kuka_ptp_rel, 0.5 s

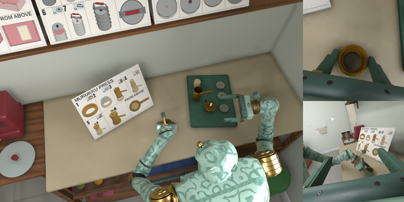R joints 37 29 22 138 -105 99 -41, 392 -183 334, 33 94 -7, 94 -33 2, 110. L joints 45 18 -45 114 54 -107 -115, 544 51 29, 57 -26 -78, -39 -92 2, 68. Torso joints 246. Base. Camera -80 314 1467, 48 -14 -86, -33 -94 -3

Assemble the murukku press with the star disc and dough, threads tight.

R: PTP_REL {A1 0.03, A2 0.00, A3 -0.13, A4 -0.10, A5 -0.06, A6 -0.04, A7 -0.04}
L: PTP_REL {A1 -0.93, A2 0.56, A3 -0.83, A4 -0.90, A5 -2.03, A6 2.89, A7 -1.13}
L: GRIP(56.0)
